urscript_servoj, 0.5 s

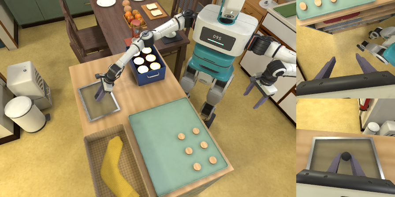R joints 78 31 -83 29 -120 56 47, 729 -504 30, 43 -35 -83, -63 -77 0, 38. L joints 110 79 -90 128 -75 103 11, 322 330 178, 0 0 -100, -64 -77 0, 84. Torso joints 386. Base. Camera 1158 180 1068, -48 -32 -82, -55 83 0
servoj([1.3687, 0.5413, -1.4414, 0.5138, -2.0990, 0.9819, 0.8129]) # right
rq_move(179) # right
servoj([1.9125, 1.3874, -1.5729, 2.2367, -1.3065, 1.7932, 0.1900]) # left
rq_move(88) # left
set_torso([0.386])
set_base([0.000, 0.000, 0.0000])

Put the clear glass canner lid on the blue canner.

servoj([1.3983, 0.6658, -1.4134, 0.6869, -2.0434, 0.9978, 0.6525]) # right
rq_move(207) # right
servoj([1.9141, 1.3933, -1.5715, 2.2417, -1.3055, 1.7940, 0.1894]) # left
set_base([0.000, 0.000, 0.0001])
